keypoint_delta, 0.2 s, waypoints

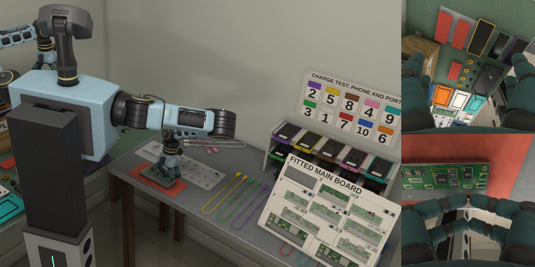R -70 1097 1347, -12 98 -17, 82 0 -57, 1, tips 19 -8 109, 19 9 109, -19 8 109, -19 -7 109. L -595 805 1637, 0 100 0, 97 0 -25, 112, tips 19 66 131, 19 -66 131, -19 -66 131, -19 66 131. Base. Camera 1982, 4 53 84, 100 -7 0

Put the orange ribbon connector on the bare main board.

R499505500504501497497501502t500501500i500499499m500500500r500500500 B500500500
